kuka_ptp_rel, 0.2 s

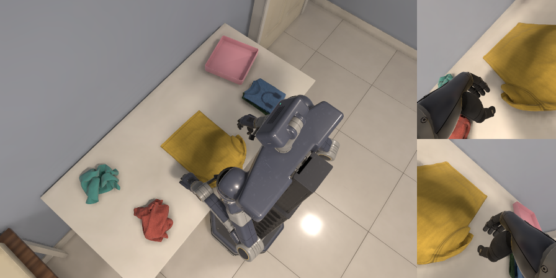R joints -24 -43 11 134 -4 -56 20, 280 -194 124, 0 0 -100, 100 0 0, 36, tips 15 21 124, 21 72 126, 4 73 125, -12 73 122, -28 75 109. L joints -27 -43 26 130 20 -53 -4, 289 220 115, 0 -1 -100, -98 18 0, 36, tips 15 -21 124, 21 -73 126, 4 -72 125, -12 -73 122, -28 -75 110. Torso joints 671. Base. Camera -60 551 1747, 25 -32 -91, -75 -66 2

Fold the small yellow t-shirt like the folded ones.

R: PTP_REL {A1 0.00, A2 0.05, A3 -0.02, A4 -0.01, A5 -0.02, A6 -0.05, A7 0.00}
L: PTP_REL {A1 -0.06, A2 0.18, A3 0.08, A4 -0.19, A5 0.04, A6 -0.02, A7 -0.07}
L: GRIP(35.9)
